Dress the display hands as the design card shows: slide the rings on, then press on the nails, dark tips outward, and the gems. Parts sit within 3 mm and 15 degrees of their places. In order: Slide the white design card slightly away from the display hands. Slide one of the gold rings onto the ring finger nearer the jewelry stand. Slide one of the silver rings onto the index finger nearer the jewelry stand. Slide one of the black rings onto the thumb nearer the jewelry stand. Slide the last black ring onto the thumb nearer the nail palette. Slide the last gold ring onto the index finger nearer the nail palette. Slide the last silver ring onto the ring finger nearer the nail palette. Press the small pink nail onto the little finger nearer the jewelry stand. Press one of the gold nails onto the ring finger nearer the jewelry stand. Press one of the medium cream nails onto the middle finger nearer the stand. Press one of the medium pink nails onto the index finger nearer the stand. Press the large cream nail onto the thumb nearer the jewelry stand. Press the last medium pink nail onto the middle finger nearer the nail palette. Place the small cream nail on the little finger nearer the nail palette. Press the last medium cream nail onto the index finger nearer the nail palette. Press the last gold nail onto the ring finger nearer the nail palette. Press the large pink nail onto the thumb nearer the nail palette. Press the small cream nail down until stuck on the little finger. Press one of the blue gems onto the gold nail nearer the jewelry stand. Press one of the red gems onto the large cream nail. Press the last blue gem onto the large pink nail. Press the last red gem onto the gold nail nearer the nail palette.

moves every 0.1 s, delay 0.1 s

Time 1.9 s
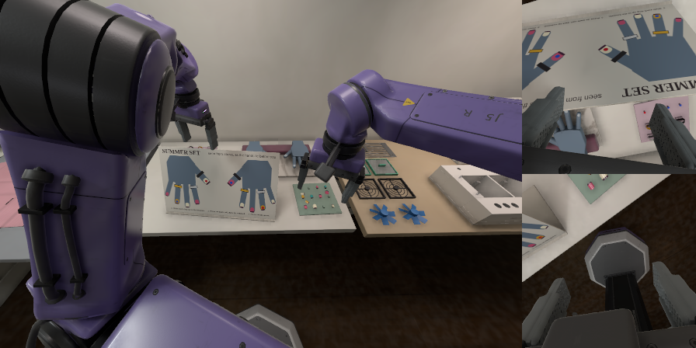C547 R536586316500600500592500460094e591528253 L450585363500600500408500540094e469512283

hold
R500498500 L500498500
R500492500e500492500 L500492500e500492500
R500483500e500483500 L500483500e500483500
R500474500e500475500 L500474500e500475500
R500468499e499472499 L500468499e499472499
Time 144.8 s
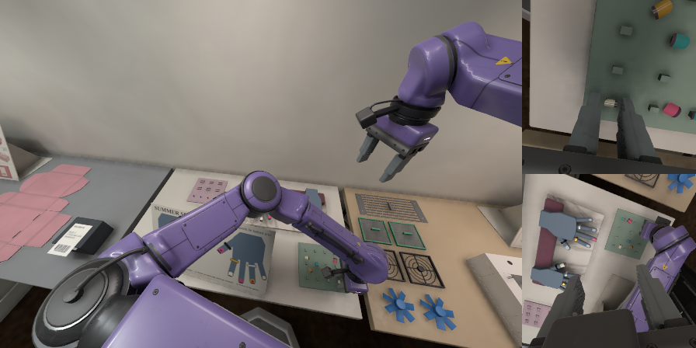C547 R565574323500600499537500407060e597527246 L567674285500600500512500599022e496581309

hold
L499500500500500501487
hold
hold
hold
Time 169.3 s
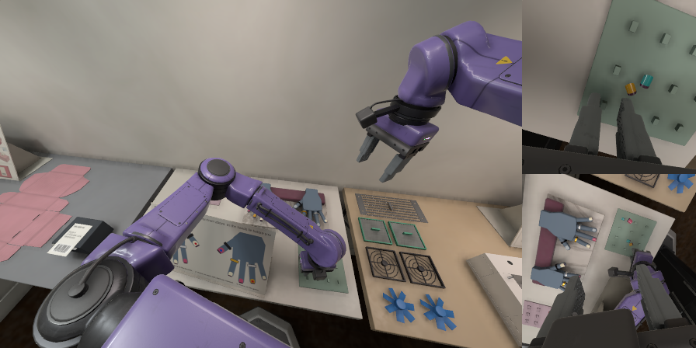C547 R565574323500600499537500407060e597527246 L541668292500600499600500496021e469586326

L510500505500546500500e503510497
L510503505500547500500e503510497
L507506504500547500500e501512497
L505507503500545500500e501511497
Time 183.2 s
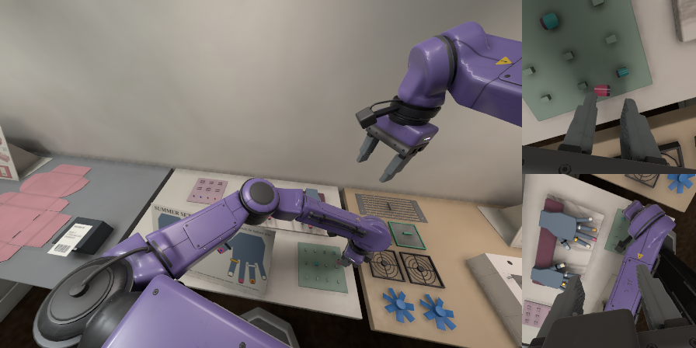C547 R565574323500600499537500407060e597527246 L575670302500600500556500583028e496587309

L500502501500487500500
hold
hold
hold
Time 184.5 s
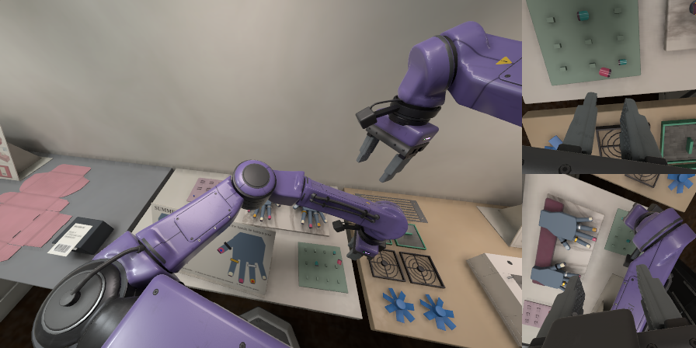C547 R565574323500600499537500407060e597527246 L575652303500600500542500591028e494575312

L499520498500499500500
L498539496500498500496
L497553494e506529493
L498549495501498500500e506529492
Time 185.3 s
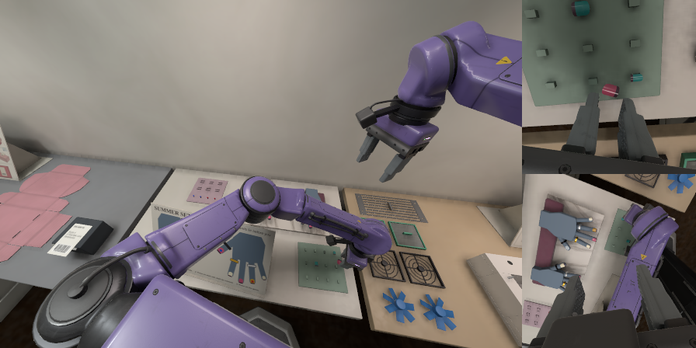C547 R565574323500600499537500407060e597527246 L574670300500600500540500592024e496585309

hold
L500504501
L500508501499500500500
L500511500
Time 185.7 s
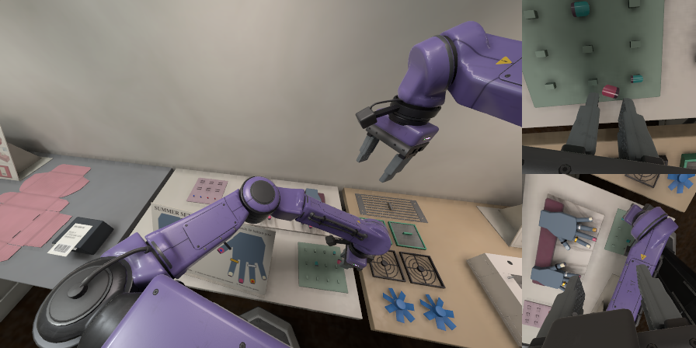C547 R565574323500600499537500407060e597527246 L574671301500600500540500592024e496585309

L500511500
L500510500
L500507500
L500504500
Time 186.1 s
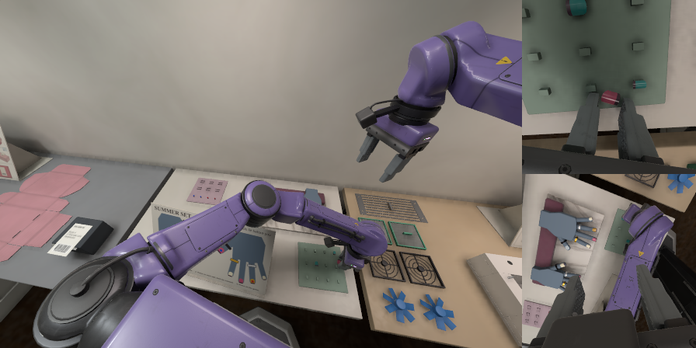C547 R565574323500600499537500407060e597527246 L574675301500600499540501592024e496588308

hold
hold
hold
L500500500500500500489
hold
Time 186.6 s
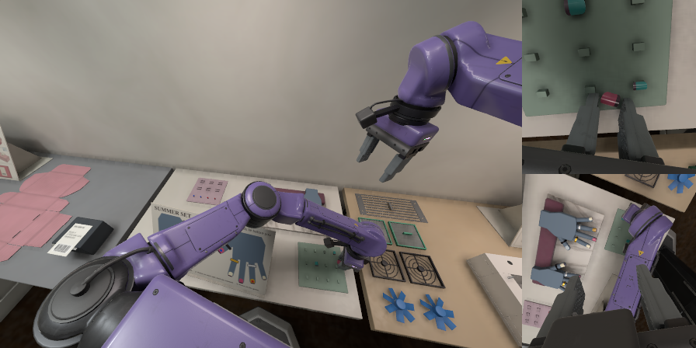C547 R565574323500600499537500407060e597527246 L574675301500600500540500592024e496588308

hold
hold
L500500500500500500494
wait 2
L500492500
L500484500
L500478500500495500500
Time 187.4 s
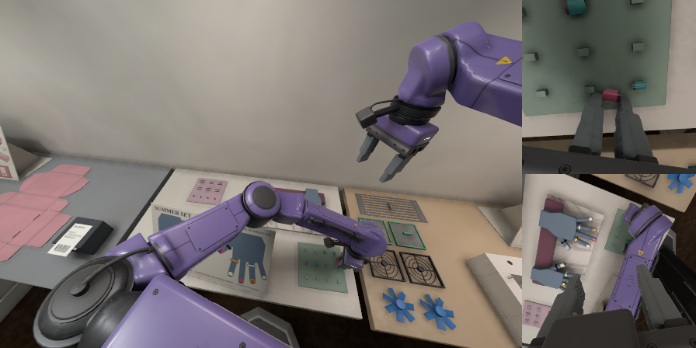C547 R565574323500600499537500407060e597527246 L574675301500600500540500592017e496588308

L499477501499488501500e495489506
L495472506498476501500e492483510
L491466512496465501500e487478515
L485465521496457500500
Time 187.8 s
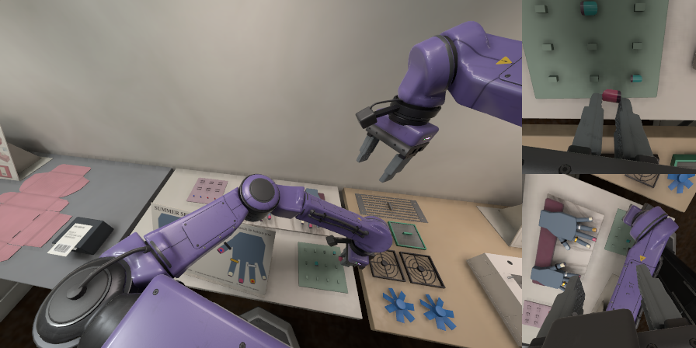C547 R565574323500600499537500407060e597527246 L574667301500600499528501596017e495583310

L480470528495454500500
L475479534496454500500
L473487537496454499500e468481522
L472494539496454499500e466488521
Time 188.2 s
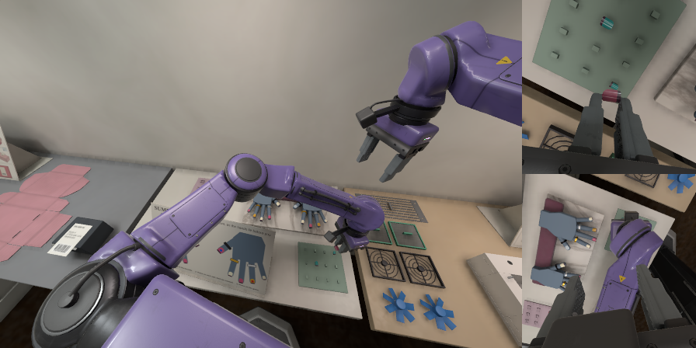C547 R565574323500600499537500407060e597527246 L568656310502600494476506597017e488573317

L472498540496454498500
L472499540496454498500
L471500540497455497500
L471500539498455497500e469485511
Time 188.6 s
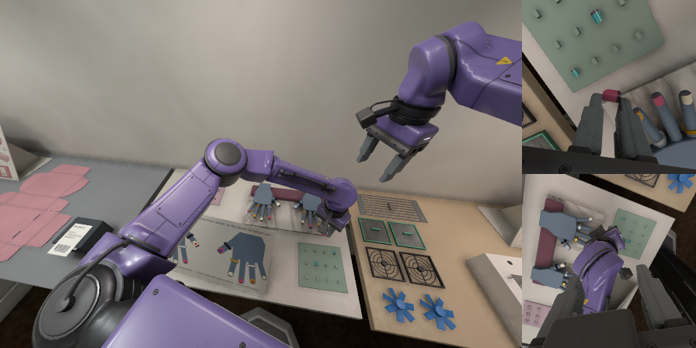C547 R565574323500600499537500407060e597527246 L558655323508599492429511570017e476568324

L472500539499455496500e470488510
L472500539499454496500
L472500540499454496500
L471501540500454496500
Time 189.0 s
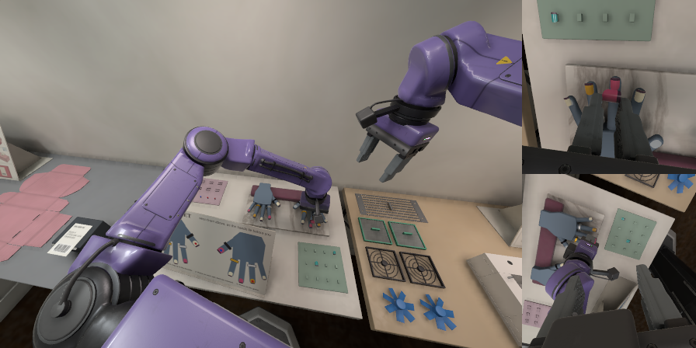C547 R565574323500600500537500407060e597527246 L548655337515599497404516522017e465563327

L472501539500454496500e482485501
L474502536501454496500e488485499
L477504532501456497500e495488498
L483506524502465498500
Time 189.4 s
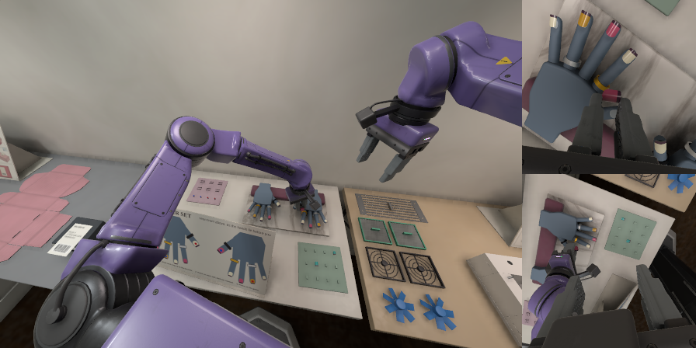C547 R565574323500600499537500407060e597527246 L539655350520598506407521468017e459558328

L489507516502475498500
L495505507501487499500
hold
L500500500500499500500
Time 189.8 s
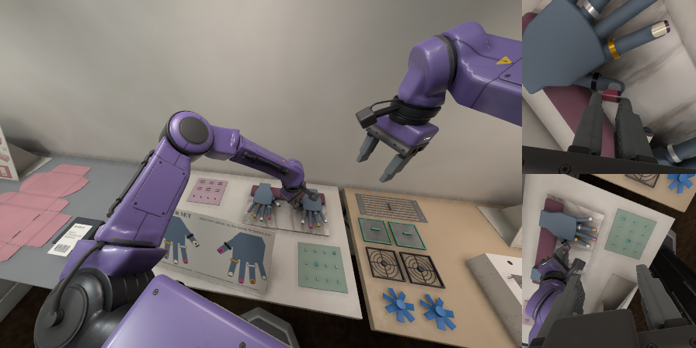C547 R565574323500600499537500407060e597527246 L534657357519597515424524439017e459555326

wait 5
L500500499
hold
hold
L500504499
L500508498
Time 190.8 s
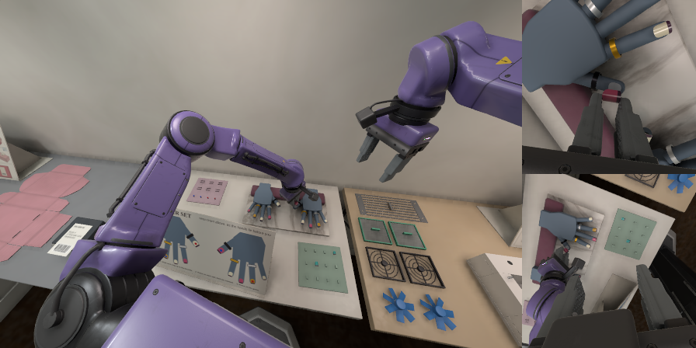C547 R565574323500600499537500407060e597527246 L534657357518597515425524438017e460554326

L500511498500500501500
L501511499
L500508500
L500506500
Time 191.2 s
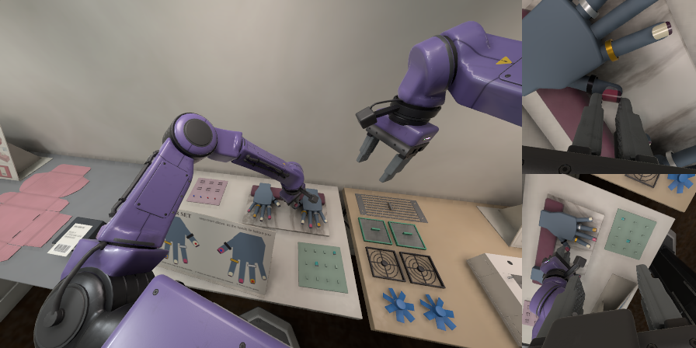C547 R565574323500600499537500407060e597527246 L534661356518597515425523438017e461556326

hold
hold
hold
L500500500500500500510
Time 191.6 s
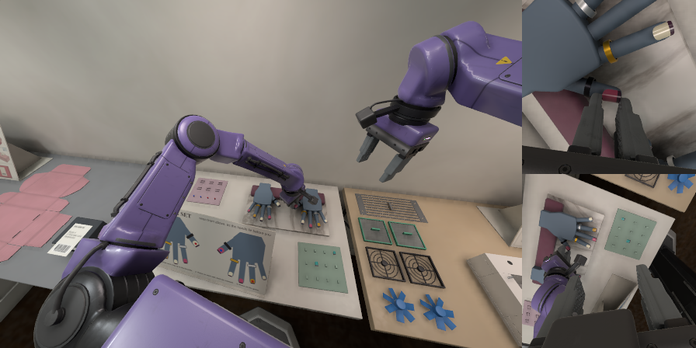C547 R565574323500600499537500407060e597527246 L534662357518597515425523438017e462557326

L500500500500500500504
L500499500
L500496500
L500493499499500501500
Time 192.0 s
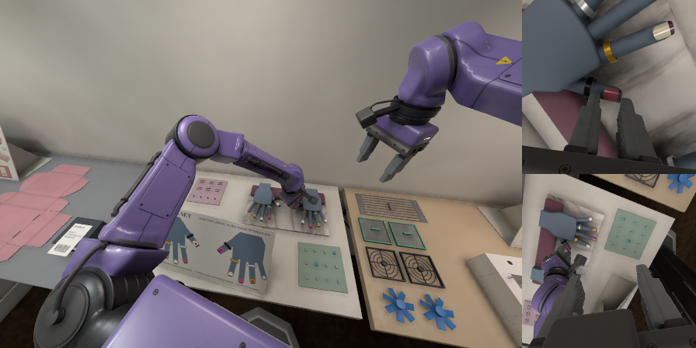C547 R565574323500600499537500407060e597527246 L534662357518597515425523438021e462557326

L503493494496500505500
L505496489491500511500
L506499489489500514500
L504501493488500514479
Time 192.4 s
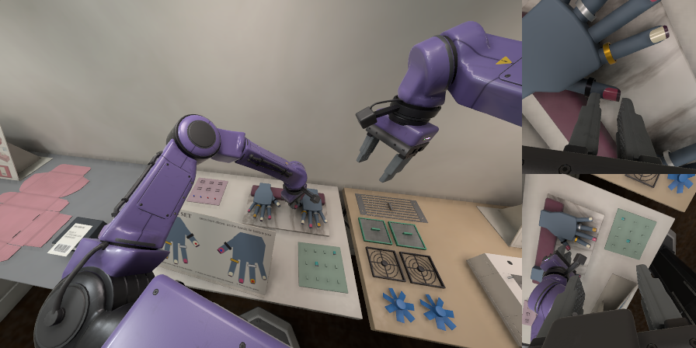C547 R565574323500600499537499407060e597527246 L535660355513599511424517438021e464557326

L502502498492500509500
L500503500
L499503500e499507502
L499504500e499506502
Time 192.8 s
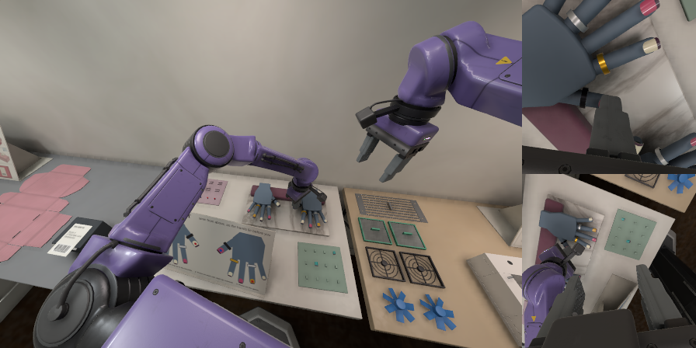C547 R565574323500600499537500407060e596527246 L535661353500600500423500437000e469562325

L499505500
L500507500
L500506500
hold
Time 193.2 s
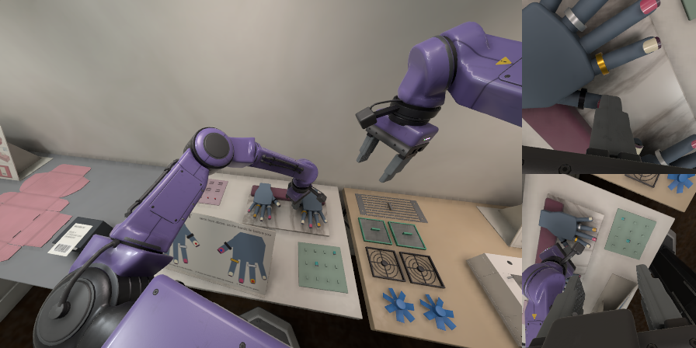C547 R565574323500600500537500407060e597527246 L536662354500600500423500437000e469563326

hold
hold
hold
hold
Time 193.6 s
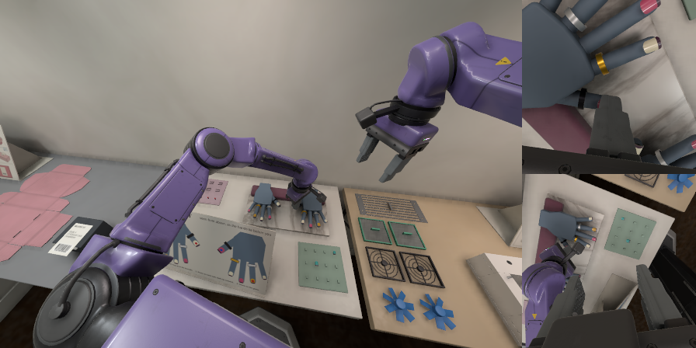C547 R565574323500600500537500407060e597527246 L536662354500600500423500437000e470564326

hold
L500500500
L500494500
L500489500
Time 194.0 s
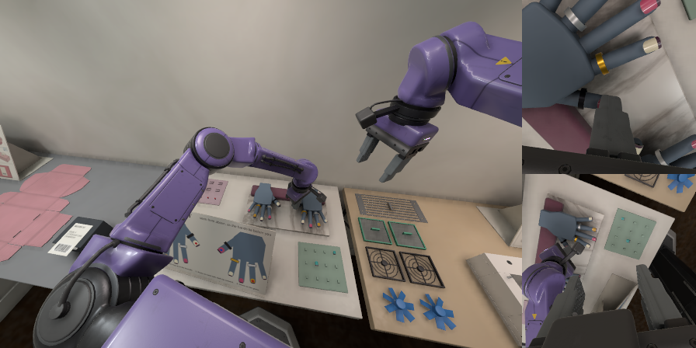C547 R565574323500600500537500407060e597527246 L535662354500600500423500437000e469563326

L500485500500500500520
L500486499
L500489499
L500494500
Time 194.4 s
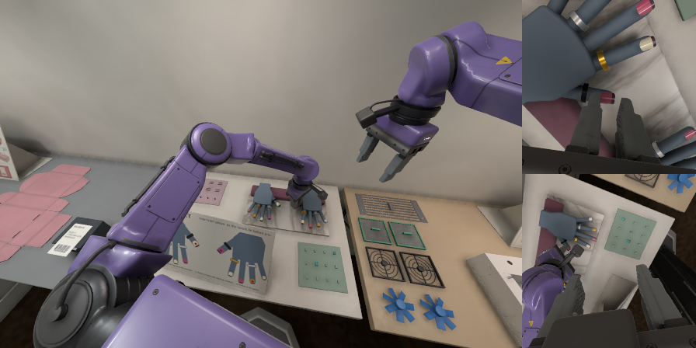C547 R565574323500600499537500407060e597527246 L535657353500600500423500437020e468560326

hold
hold
hold
L500499500
hold
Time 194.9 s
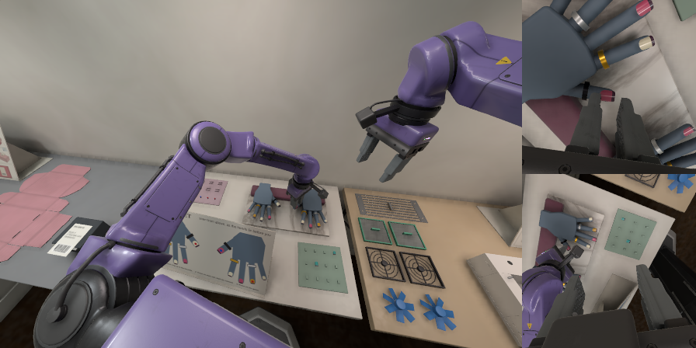C547 R565574323500600499537499407060e597527246 L535656353500600500423500437020e468559325

hold
hold
L502498499500505500500
L505496497500512501500
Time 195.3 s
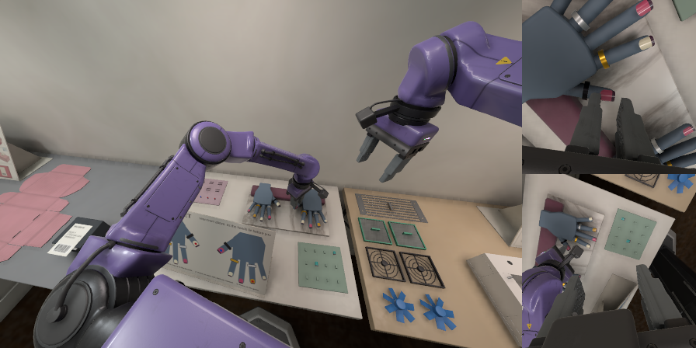C547 R565574323500600499537500407060e597527246 L535656353500600500423500437020e468559325

L511495494499524502500e506509500
L518495490499534502500e511512499
L523496488499541503500e515515497
L526497487499544503500e518514494
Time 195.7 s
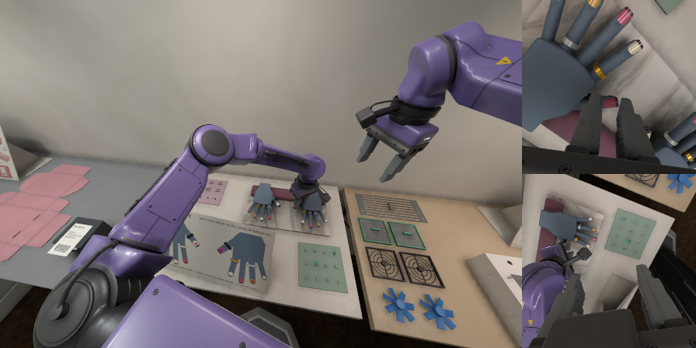C547 R565574323500600499537500407060e597527246 L540655351498600499408498462020e470562325

L527499486499544503500e523515492
L527499486500544503500e522514491
L526499486501544503500e522515491
L526500486501544503500
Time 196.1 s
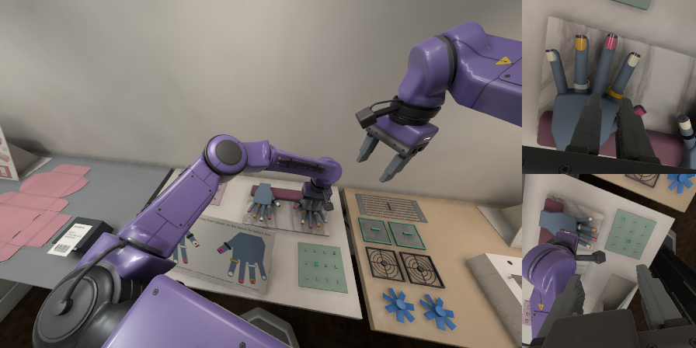C547 R565574323500600499537499407060e597527246 L549654347494600501401494514020e477566323

L526501487501544503500
L526502487501544502500
L526502487502545502500
L525504487502545502500e516511488
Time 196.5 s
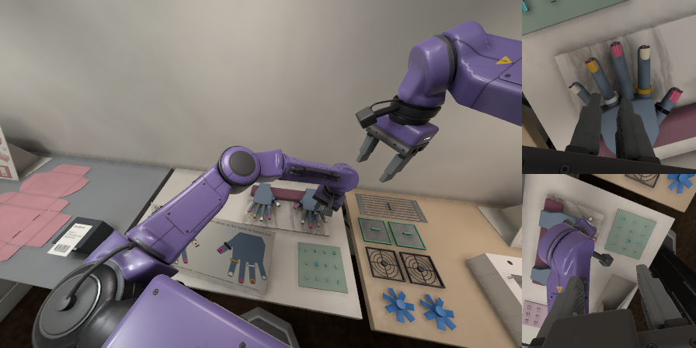C547 R565574323500600499537499407060e597527246 L558654342493600506422491562020e485571319

L523506487503545502500e513514491
L520509489503542501500
L514509493502534500500
L508508497502524500500
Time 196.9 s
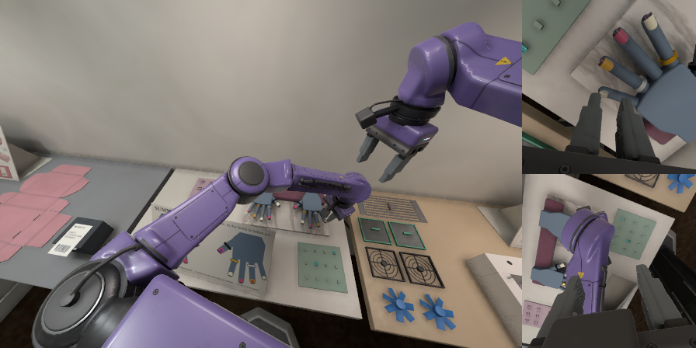C547 R565574323500600499537500407060e597527246 L565657338495599512464487592020e490576315

L503505499501513500500
hold
hold
hold
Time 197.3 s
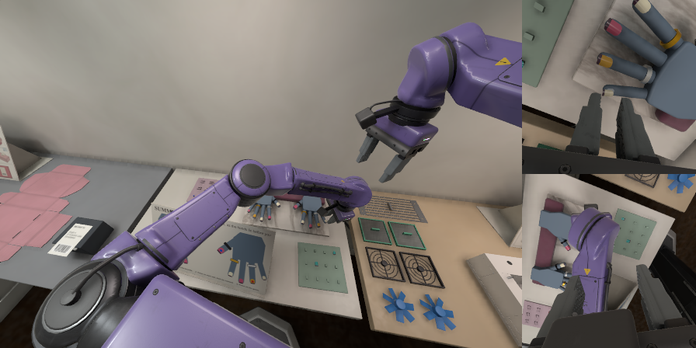C547 R565574323500600499537500407060e597527246 L567658337497599514479486597020e490577315

hold
hold
hold
L499499500
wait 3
L497504499
L494508498500501500500
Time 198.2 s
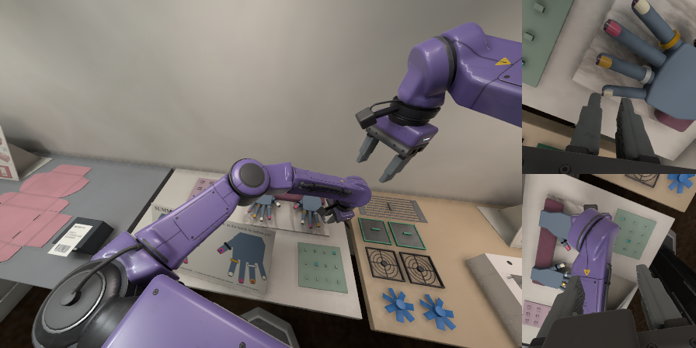C547 R565574323500600499537500407060e597527246 L567658337497599514479486597020e490577315

L494512498
L497512499
L499510500
L500507500
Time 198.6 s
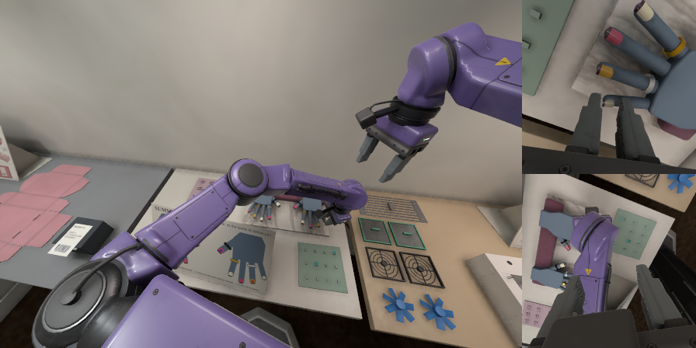C547 R565574323500600499537500407060e597527246 L565662337497599514480486597020e489578316

L500504500
hold
hold
hold
L500501500500500500490
